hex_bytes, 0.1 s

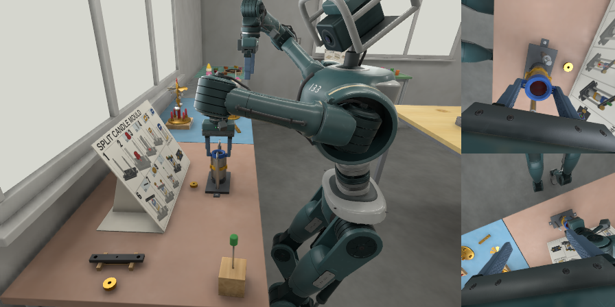R 71 165 1008, 0 100 0, -18 1 -98, 110. L -37 429 882, 0 100 -1, -100 0 4, 64. Base. Camera 558, 1 44 90, 100 -2 0

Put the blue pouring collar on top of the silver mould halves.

8008008008008008000007F98007B38077FD7FF799800800800
